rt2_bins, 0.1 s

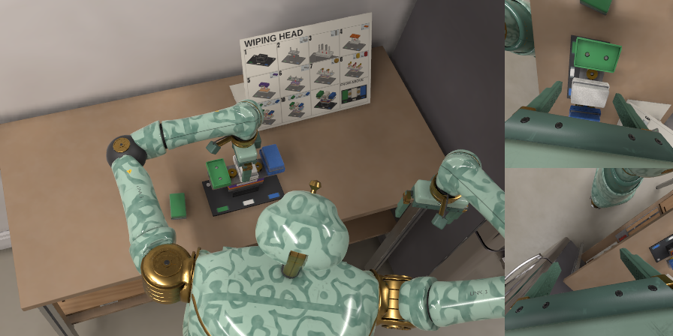R 300 -322 308, 0 0 -100, 0 100 0, 110. L 466 119 163, 2 -3 -100, 94 35 1, 95. Base. Camera -336 134 1506, 50 -3 -86, 10 -99 9

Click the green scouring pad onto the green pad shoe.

0 128 128 128 128 128 128 0 119 146 124 129 128 125 21 128 128 128
